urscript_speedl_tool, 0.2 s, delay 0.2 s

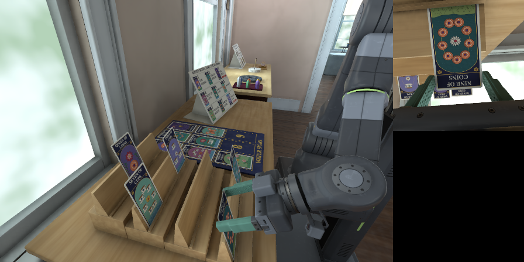R 64 337 277, -82 53 23, -26 1 -97, 80. Base. Camera 467, 0 48 88, 100 0 0

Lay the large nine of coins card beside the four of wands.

speedl(in_tool([-0.115, -0.078, -0.062, -0.02, 0.11, 0.02]), a=5)
rq_move(77)
set_base([0.000, 0.000, 0.00])
